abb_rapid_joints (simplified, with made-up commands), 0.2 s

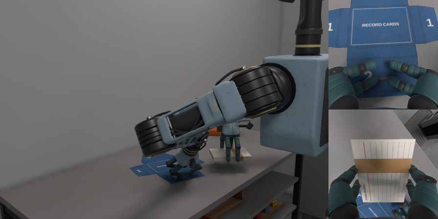R joints 65 56 -82 117 -108 85 105, 403 -197 64, 0 0 -100, -72 69 0, 101, tips 19 -58 132, 19 59 132, -19 58 132, -19 -59 132. L joints 61 22 -93 96 -148 63 -25, 504 -16 7, 49 -20 -85, -38 -93 0, 20, tips 19 18 109, 19 -18 109, -19 -18 109, -19 18 110. Torso joints 703. Base. Camera -268 865 496, 68 -70 -20, -72 -70 -1
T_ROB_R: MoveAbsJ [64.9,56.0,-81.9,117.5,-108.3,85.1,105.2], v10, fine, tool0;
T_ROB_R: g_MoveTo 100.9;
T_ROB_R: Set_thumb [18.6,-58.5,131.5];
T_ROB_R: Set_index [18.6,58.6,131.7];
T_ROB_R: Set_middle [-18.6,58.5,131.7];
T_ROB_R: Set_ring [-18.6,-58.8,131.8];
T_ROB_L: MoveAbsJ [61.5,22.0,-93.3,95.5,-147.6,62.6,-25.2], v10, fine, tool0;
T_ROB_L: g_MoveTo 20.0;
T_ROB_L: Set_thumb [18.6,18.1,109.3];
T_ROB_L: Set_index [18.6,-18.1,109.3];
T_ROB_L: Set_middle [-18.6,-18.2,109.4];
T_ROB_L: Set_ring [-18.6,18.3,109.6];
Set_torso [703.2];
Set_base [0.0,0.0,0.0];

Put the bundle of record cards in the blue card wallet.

T_ROB_R: MoveAbsJ [65.1,54.2,-82.0,117.1,-108.5,85.6,106.6], v50, fine, tool0;
T_ROB_R: g_MoveTo 85.9;
T_ROB_R: Set_thumb [18.6,-44.7,134.0];
T_ROB_R: Set_index [18.6,36.7,134.6];
T_ROB_R: Set_middle [-18.6,37.2,134.4];
T_ROB_R: Set_ring [-18.6,-37.0,135.0];
T_ROB_L: MoveAbsJ [61.1,30.8,-95.7,107.5,-147.1,61.8,-28.5], v300, fine, tool0;
T_ROB_L: Set_thumb [18.6,18.2,109.4];
T_ROB_L: Set_index [18.6,-18.0,109.4];
T_ROB_L: Set_middle [-18.6,-18.6,110.0];
T_ROB_L: Set_ring [-18.6,19.2,110.3];
Set_base [-0.1,0.0,0.0];
